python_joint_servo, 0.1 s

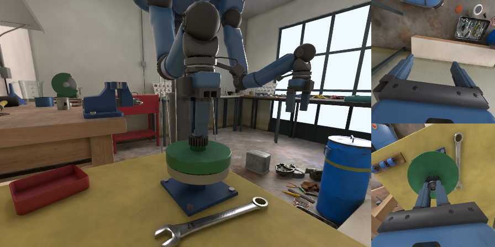R joints 12 27 79 0 -106 85, 582 -320 156, 0 0 -100, 99 -11 0, 18. L joints 3 12 104 0 -115 -3, 493 237 163, 0 0 -100, 0 100 0, 94. Torso joints 834. Base. Camera 906 -532 248, -86 47 -20, 48 88 1
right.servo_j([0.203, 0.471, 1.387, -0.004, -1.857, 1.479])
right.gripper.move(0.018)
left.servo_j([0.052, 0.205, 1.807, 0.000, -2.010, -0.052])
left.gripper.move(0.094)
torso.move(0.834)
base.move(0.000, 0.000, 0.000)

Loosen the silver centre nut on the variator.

right.servo_j([0.206, 0.471, 1.386, -0.003, -1.854, 1.014])
right.gripper.move(0.000)
left.servo_j([0.051, 0.206, 1.806, -0.001, -2.010, -0.051])
